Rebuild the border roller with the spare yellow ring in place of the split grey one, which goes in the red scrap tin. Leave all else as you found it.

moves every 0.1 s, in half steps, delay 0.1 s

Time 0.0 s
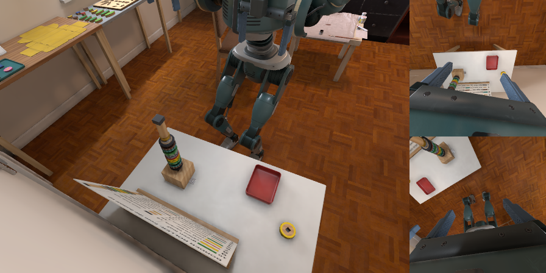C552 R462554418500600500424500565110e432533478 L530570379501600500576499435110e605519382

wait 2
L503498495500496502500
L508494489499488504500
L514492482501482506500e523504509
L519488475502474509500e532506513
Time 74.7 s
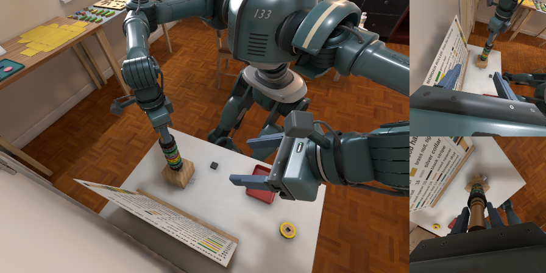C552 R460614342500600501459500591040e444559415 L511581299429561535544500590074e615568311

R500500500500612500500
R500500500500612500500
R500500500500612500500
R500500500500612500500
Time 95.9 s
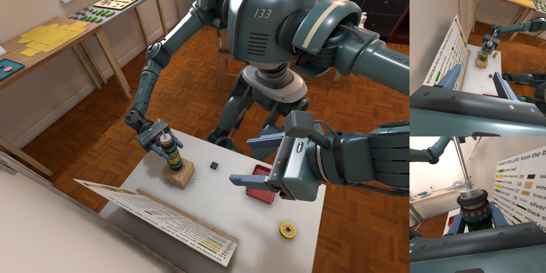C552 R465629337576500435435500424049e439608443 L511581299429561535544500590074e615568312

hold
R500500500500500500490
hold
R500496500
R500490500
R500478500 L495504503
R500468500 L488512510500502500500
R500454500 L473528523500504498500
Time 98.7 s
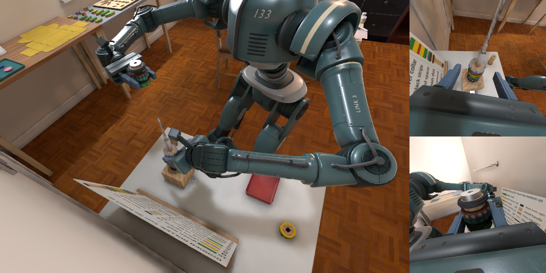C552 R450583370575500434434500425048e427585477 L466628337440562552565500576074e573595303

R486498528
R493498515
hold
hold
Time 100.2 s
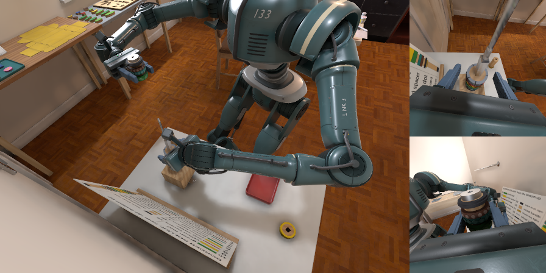C552 R447583375576500435435500424048e427584483 L459636343441562552565500576074e566600305

L500500500
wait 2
L500500500502500500467
L498502498
hold
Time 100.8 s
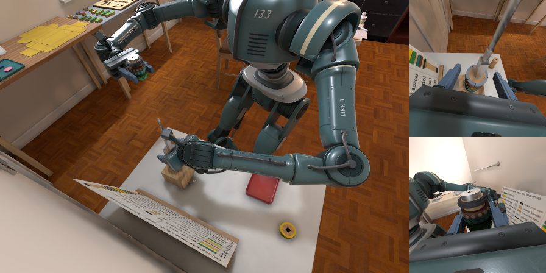C552 R447583375576500435435499424048e427584483 L458636344440561552565500576070e565600305

hold
hold
L500498500
L500490500
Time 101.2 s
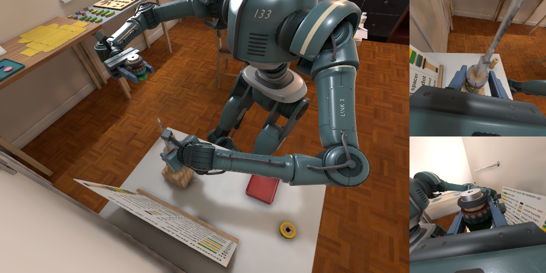C552 R447583375576500435435499424048e427584483 L458636344440561552565499576048e565600306

L500478500
L500464500498500500490
L500452500
L500434500e496464487
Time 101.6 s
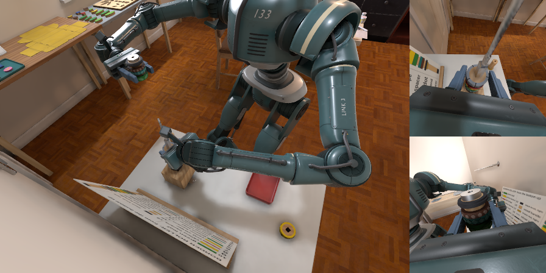C552 R447583375576500435435500424048e427584483 L458632344440561552565500576048e565599305

L500420498e496462487
L500412498e494464489
L500410500e492464490
L500410502
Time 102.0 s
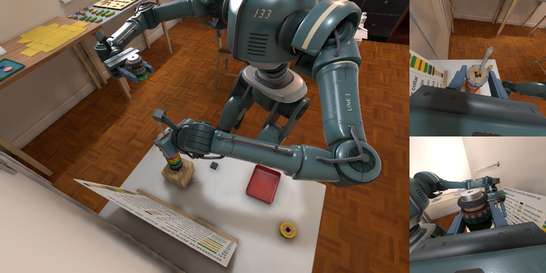C552 R447583375576500435435499424048e427584483 L458616343440562551565500576048e564591302

L500412500
L500414500502502500500
L502414500
L510430500500502500500
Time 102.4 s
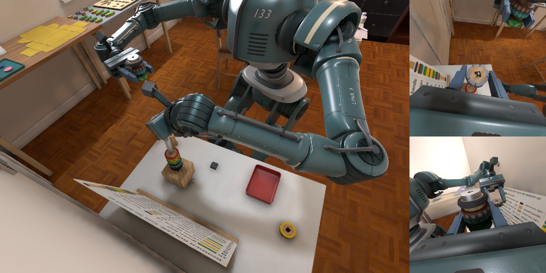C552 R447583375576500435435499424048e427584483 L458597343440561552565500576048e561584301

L522452500500504500500
L544482497500508500500
L565508491500510500500
L580536488500510500500
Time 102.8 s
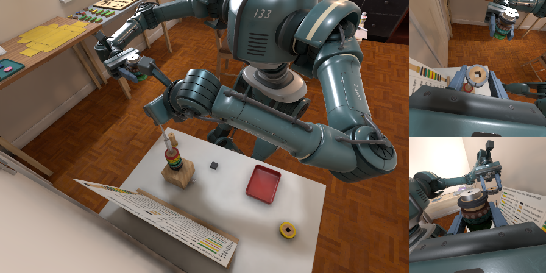C552 R447583375576500435435500424048e427584483 L463586343442562554568500573048e563580300

L587552485500510500500
L587564485500508500500
L585568484500508500500
L582572486500508498500e590492518
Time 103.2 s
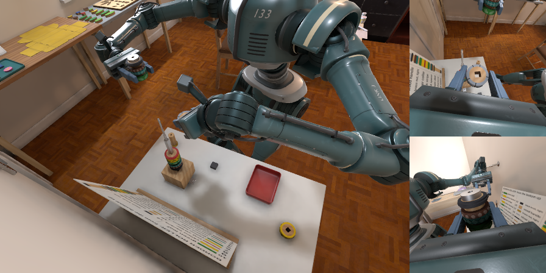C552 R447583375576500435435500424048e427584483 L481596340445561557572500569048e582583301

L580574486498506498500e585482521
L576576487498506500500
L576578489500506500500
L574578488500506498500
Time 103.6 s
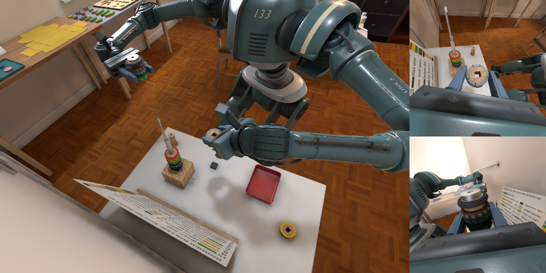C552 R447583375576500435435500424048e427584483 L498612337448562559575500566048e601580305

L574580488500506500500
L572582488500506500500
L571584490500506500500
L569586491500506500500
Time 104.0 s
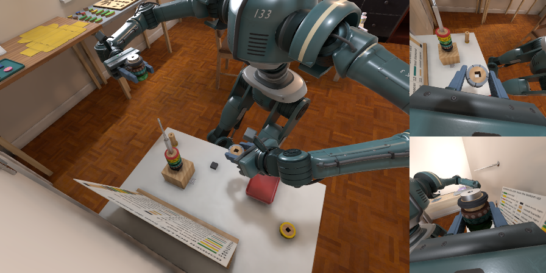C552 R447583375576500435435499424048e427584483 L514629335451561562578500563048e612575310

L567586493500506500500
L564586495498506500500
L562586496498506500500
L555584499500506500500
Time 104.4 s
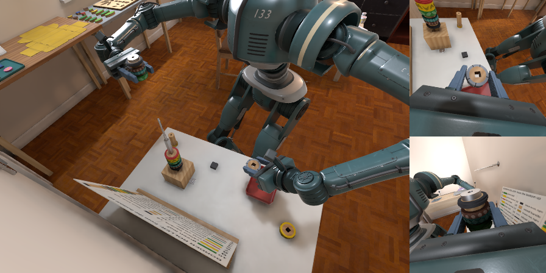C552 R447583375576500435435499424048e427584483 L528647333453561564580500559048e616573312

L545574501500506500500
L532554502
L520534502500502498500
L510516502
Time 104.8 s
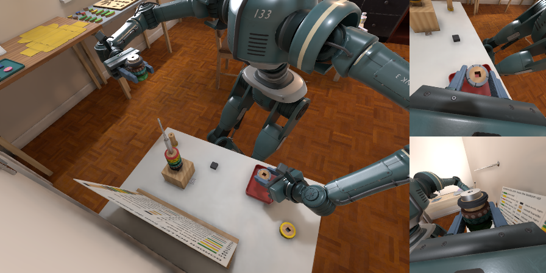C552 R447583375576500435435500424048e427584483 L538663333455561565583500556048e615577312

hold
hold
hold
hold
L498508500
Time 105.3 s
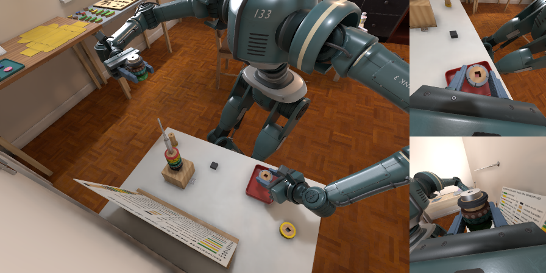C552 R447583375576500435435499424048e427584483 L540665334456561566583499556048e614578312

L498518502
L497534505
L497546504
L500546502
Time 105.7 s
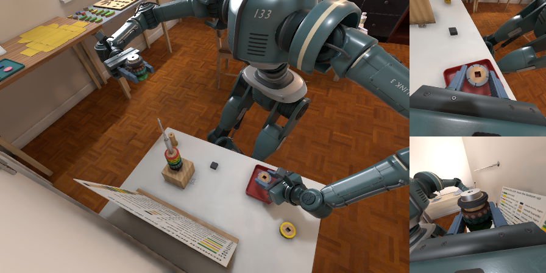C552 R447583375576500435435499424048e427584483 L539670334456561566583499556048e613581312

L500540500
L500530502
L500520502
hold
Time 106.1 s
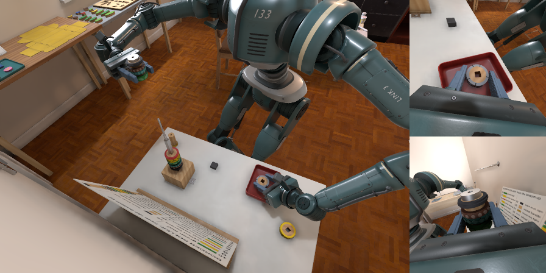C552 R447583375576500435435500424048e427584483 L539678334456561566583499556048e611588311

hold
L500504498498500500500
hold
L500504498500500500514
L500502498500500500506
hold
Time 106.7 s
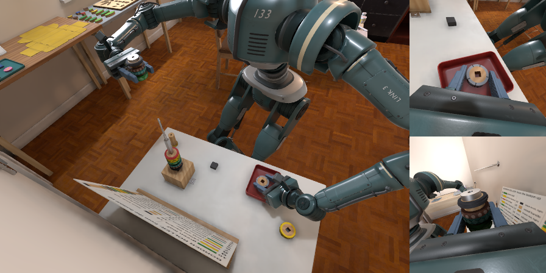C552 R447583375576500435435499424048e427584483 L539678334456561566583500556053e610588311

hold
hold
hold
L500498500
L500488500
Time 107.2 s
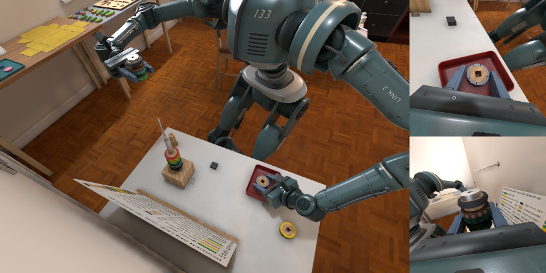C552 R447583375576500435435499424048e427584483 L539678334456561566583499556054e610588311

L500476500
L500460500
L500446498
L504450493500502500500
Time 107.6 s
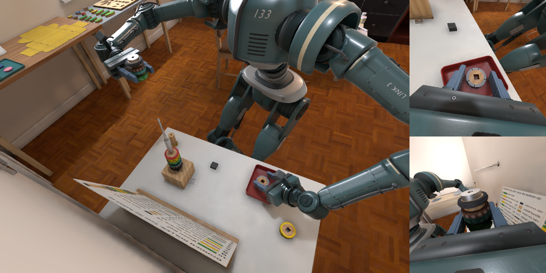C552 R447583375576500435435499424048e427584483 L539672334456561566583500556054e612585311

L509462484500504500500
L516470460500506500500
L525476436500506500500
L530484420500506500500
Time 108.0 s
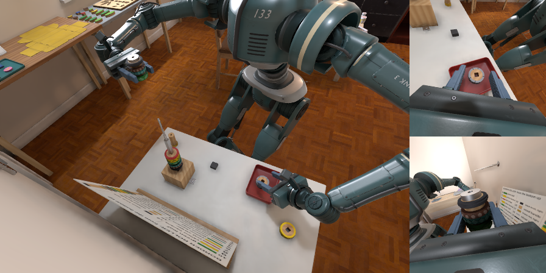C552 R447583375576500435435499424048e427584483 L541663328458561567585500553054e614578312

L531492417500506500500
L528498422
L524504429502504500500
L523508435e476522489
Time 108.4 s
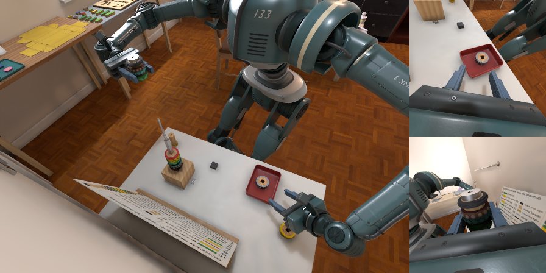C552 R447583375576500435435500424048e427584483 L548662311460561568586500550054e613579311

L521510439500504500500e472522488
L520510443e473526491
L519516449500504498500
L515518456
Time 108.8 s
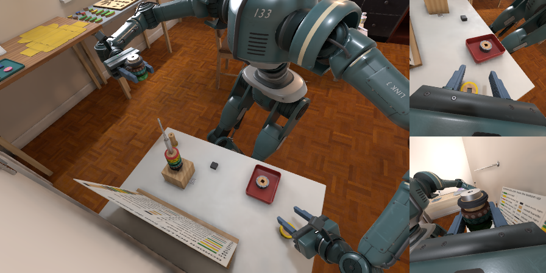C552 R447583375576500435435499424048e427584483 L553664298462561570588500548054e608585309

L512520460498502500500
L511522466498502500500
L510526471500504500500
L506528481500504500500
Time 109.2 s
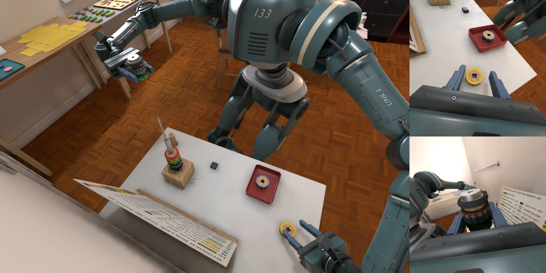C552 R447583375576500435435500424048e427584483 L555668289464561570589500546054e601592308

L502528488
L501516496
hold
hold
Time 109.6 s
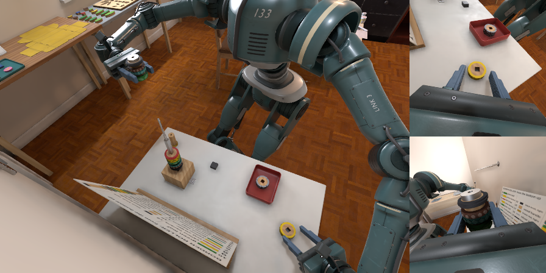C552 R447583375576500435435500424048e427584483 L556672287465561571589500545054e594597308

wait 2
L497506505500502500520
L494514511
L490522518
L490524520
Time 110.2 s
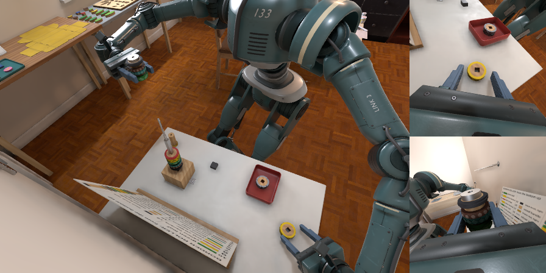C552 R447583375576500435435499424048e427584483 L555674288465561571590500544067e594598308

L490522518
L493516515
hold
L500502502
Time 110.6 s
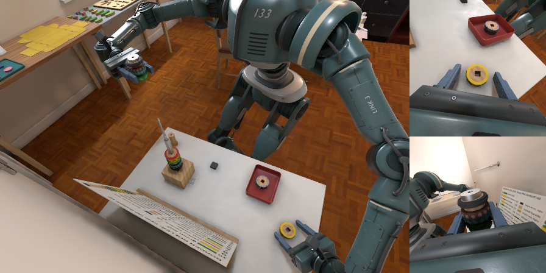C552 R447583375576500435435500424048e427584483 L553678292465561571590500544074e595600309

hold
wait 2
L500500500500500500467
hold
hold
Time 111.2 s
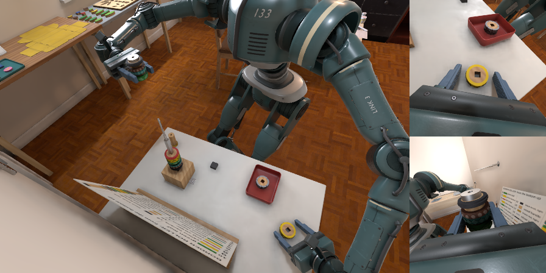C552 R447583375576500435435499424048e427584483 L553679293465561571590500544067e595600309

hold
hold
hold
L500496500
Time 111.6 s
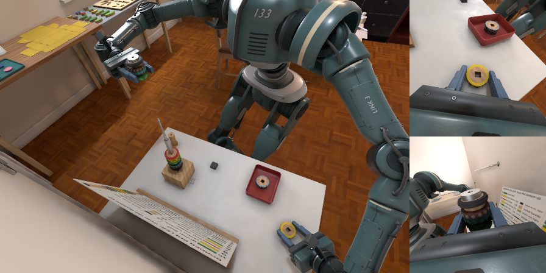C552 R447583375576500435435499424048e427584483 L553679293465561571590500544048e595600309

L500486500
L498472500500500500490
L496458497500498502500
L488442498500496500500
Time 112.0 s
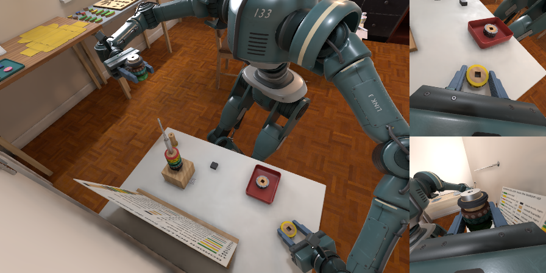C552 R447583375576500435435499424048e427584483 L553675293465561571590500544048e597597308

L476428497500492500500
L463420501498490500500
L456418507498490500500
L448420514500490500500
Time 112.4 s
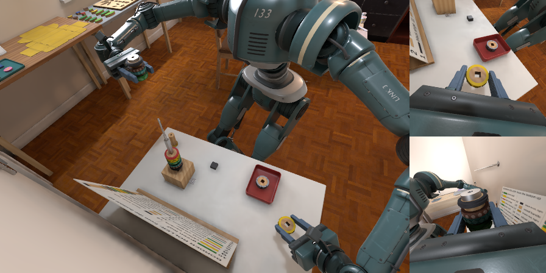C552 R447583375576500435435499424048e427584483 L547659293461562568587500550048e604588308

L441420519502490500500
L436422524500490500500
L433422529500490500500
L430426533500490500500
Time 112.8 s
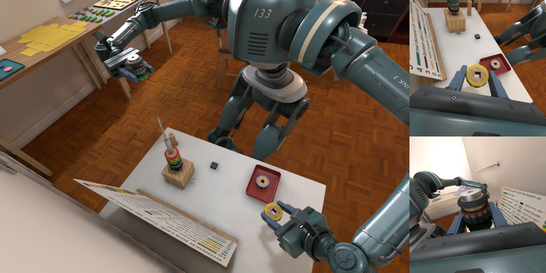C552 R447583375576500435435500424048e427584483 L534642297457563565583499556048e608580309

L428428534500488500500
L425428538500488500500
L425430540500490500500
L424434542500490500500
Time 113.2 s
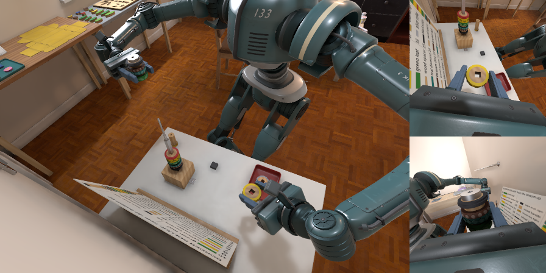C552 R447583375576500435435499424048e427584483 L518627305452563561578499562048e609577308

L424436542502490500500e474500487
L422434543502488502500
L421436545500488502500
L423438548500488500500
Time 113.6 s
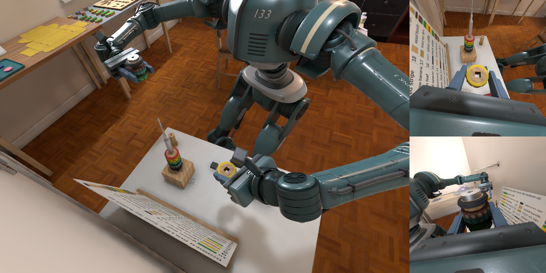C552 R447583375576500435435500424048e427584483 L502613314447563557573499568048e603578306

L423438548500488500500
L423438548502486502500
L422438552502484502500
L429442549502484502500
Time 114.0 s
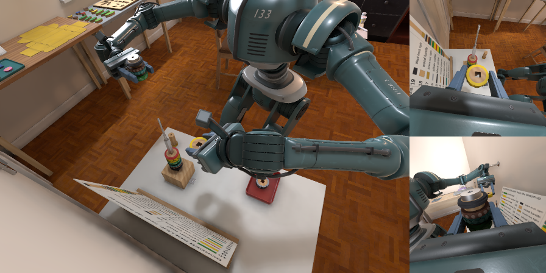C552 R447583375576500435435499424048e427584483 L485600325442563552566499575048e592580302

L438444547500484502500
L452454537500484502500
L469466524502486502500
L485480511502492502500
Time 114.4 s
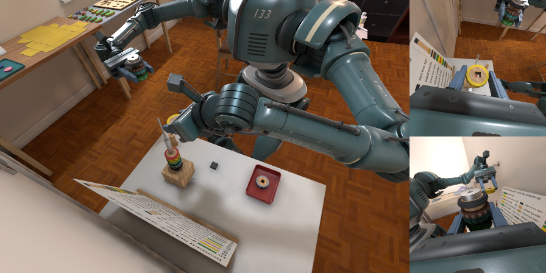C552 R447583375576500435435499424048e427584483 L473589334436562545557500582048e579578299

L495492505
hold
hold
hold
hold
